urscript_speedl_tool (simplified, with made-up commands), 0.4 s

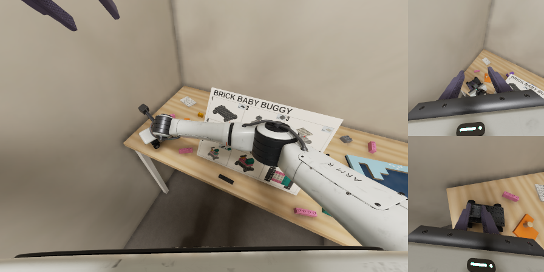R -240 484 423, -46 72 52, 75 0 66, 30. L -207 46 327, -5 67 74, 96 -17 22, 72. Base. Head -1 50. Camera 539, 0 76 64, 100 0 0

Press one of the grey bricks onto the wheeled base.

right: speedl(in_tool([0.005, -0.002, -0.003, 0.01, 0.02, 0.01]), a=5)
right: rq_move(165)
left: speedl(in_tool([0.000, 0.000, 0.000, 0.00, 0.00, 0.00]), a=5)
left: rq_move(112)
set_base([0.000, 0.000, 0.000])
set_head([0.00, 0.00])
